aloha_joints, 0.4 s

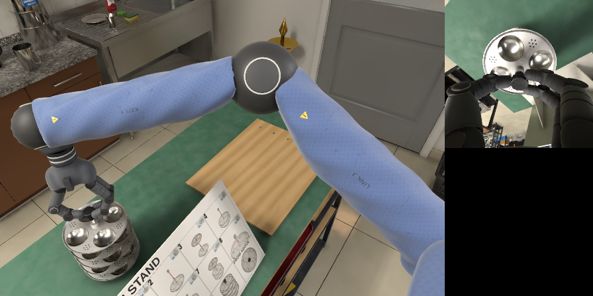R joints 128 -14 -125 64 -63 62 -82, 787 269 225, -17 5 -98, -33 -95 1, 19, tips 0 -23 158, 15 19 160, -15 19 159. Torso joints 571. Base. Camera 175 240 894, 62 -40 -68, -58 -81 -4
[2.231, -0.236, -2.190, 1.124, -1.102, 1.077, -1.425, 0.13, 0.000, -0.023, 0.158, 0.015, 0.019, 0.160, -0.015, 0.019, 0.159, 0.571, 0.000, 0.000, 0.000]

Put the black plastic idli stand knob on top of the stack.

[2.225, -0.229, -2.177, 1.140, -1.099, 1.056, -1.411, 0.03, 0.000, -0.010, 0.151, 0.015, 0.006, 0.154, -0.015, 0.008, 0.153, 0.571, 0.000, 0.000, 0.000]
